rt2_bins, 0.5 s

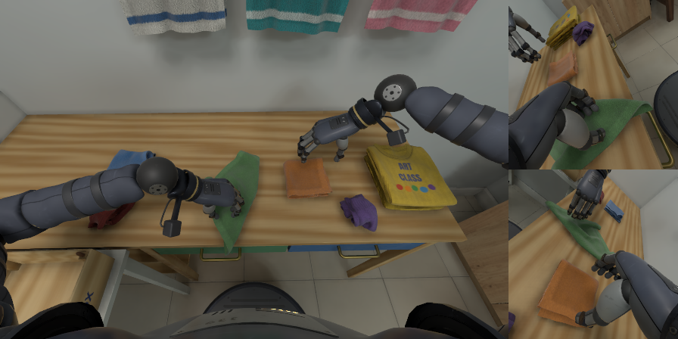R 488 -184 902, 0 0 -100, 2 100 0, 78, tips 15 0 124, 21 93 125, 4 93 125, -13 94 121, -27 92 108. L 353 80 828, -1 0 -100, -22 98 0, 31, tips 15 -24 124, 21 -69 125, 4 -70 125, -13 -70 122, -27 -72 109. Base. Head 0 54. Camera 123 0 1355, 58 0 -81, 0 -100 0

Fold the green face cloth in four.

0 128 128 128 128 128 128 48 128 128 128 128 128 128 128 128 128 128 128 128 128 128 128 135 138 170 128 128 128 142 128 132 128 128 124 128 128 124 128 128 123 128 128 123 128 128 128 128 128 128
